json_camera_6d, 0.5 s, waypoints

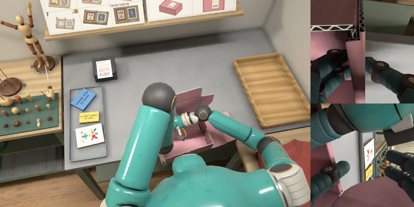R -10 131 1150, -90 39 22, -38 -40 -83, 45, tips 0 -25 143, 12 38 146, -12 37 146. L 10 204 1196, -9 22 97, -97 21 -13, 3, tips 0 8 143, 12 -14 145, -12 -12 146. Base. Camera 1944, 1 -52 -85
{"right": {"position": [-0.010, 0.131, 1.150], "rotation": [0.231, 0.831, -0.506, -0.381, -0.401, -0.833], "gripper": 0.045, "thumb": [0.000, -0.025, 0.143], "index": [0.012, 0.038, 0.146], "middle": [-0.012, 0.037, 0.146]}, "left": {"position": [0.010, 0.204, 1.196], "rotation": [0.229, 0.953, -0.197, -0.969, 0.205, -0.134], "gripper": 0.003, "thumb": [0.000, 0.008, 0.143], "index": [0.012, -0.014, 0.145], "middle": [-0.012, -0.012, 0.146]}, "base": [0.000, 0.000, 0.000]}

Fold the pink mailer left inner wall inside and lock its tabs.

{"right": {"position": [-0.009, 0.140, 1.165], "rotation": [0.233, 0.827, -0.512, -0.389, -0.403, -0.829], "gripper": 0.096, "thumb": [0.000, -0.076, 0.140], "index": [0.012, 0.038, 0.146], "middle": [-0.012, 0.037, 0.147]}, "left": {"position": [0.011, 0.204, 1.196], "rotation": [0.227, 0.953, -0.200, -0.970, 0.203, -0.132], "gripper": 0.000, "thumb": [0.000, -0.014, 0.130], "index": [0.012, 0.003, 0.138], "middle": [-0.012, 0.012, 0.134]}, "base": [0.000, 0.000, 0.000]}
